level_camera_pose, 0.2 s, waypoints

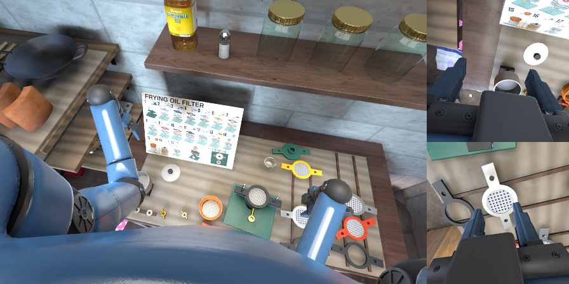R 359 809 165, -1 100 0, 28 1 96, 46. L -354 704 439, 0 100 0, 98 0 -19, 94. Base. Camera 1734, 0 87 49, 100 0 0
R590702291499600500528501596046 L411676360500600500598500481094 B500500500

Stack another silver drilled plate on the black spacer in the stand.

R612712286500600500524500597046 L412676360
